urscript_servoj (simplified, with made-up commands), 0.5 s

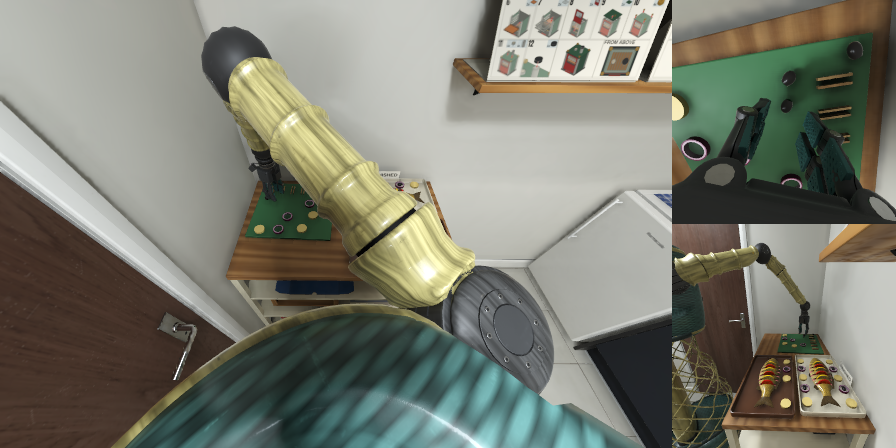R joints 111 -1 -16 75 25 -40 -45, 880 -339 72, 1 0 -100, 36 -93 0, 46. Torso joints 826. Base. Head -40 51. Camera 108 -50 790, 49 -41 -77, -65 -76 0
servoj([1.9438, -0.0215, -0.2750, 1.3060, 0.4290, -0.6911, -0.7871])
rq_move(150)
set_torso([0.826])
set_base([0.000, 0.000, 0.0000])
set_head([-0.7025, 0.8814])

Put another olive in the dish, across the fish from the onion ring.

servoj([1.8908, -0.0231, -0.2782, 1.2800, 0.4516, -0.6599, -0.7890])
rq_move(199)
set_base([0.000, 0.000, -0.0002])
